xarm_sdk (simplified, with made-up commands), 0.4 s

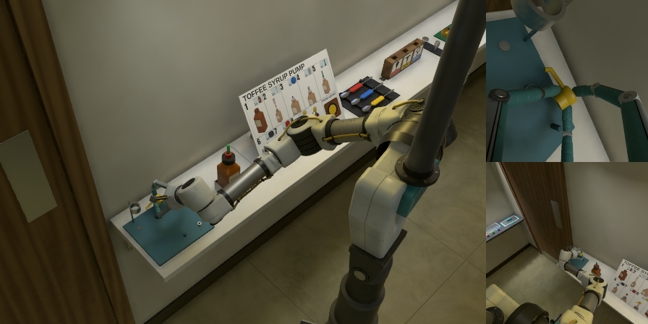R 696 93 46, 70 -10 -71, 28 -87 41, 21, tips 0 -17 199, 12 8 198, -16 10 199. Base. Camera -192 815 1410, 41 -55 -73, -79 -61 1
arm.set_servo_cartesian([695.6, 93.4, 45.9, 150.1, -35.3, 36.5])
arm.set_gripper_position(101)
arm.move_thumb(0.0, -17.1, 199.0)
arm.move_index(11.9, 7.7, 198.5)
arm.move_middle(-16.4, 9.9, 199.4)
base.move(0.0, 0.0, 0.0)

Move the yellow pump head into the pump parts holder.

arm.set_servo_cartesian([619.5, 79.4, 43.5, 149.0, -36.6, 62.7])
arm.set_gripper_position(29)
arm.move_thumb(0.0, -3.5, 194.7)
arm.move_index(-0.2, 1.0, 193.7)
arm.move_middle(-0.4, -5.1, 192.4)
base.move(-0.1, -0.1, 0.0)
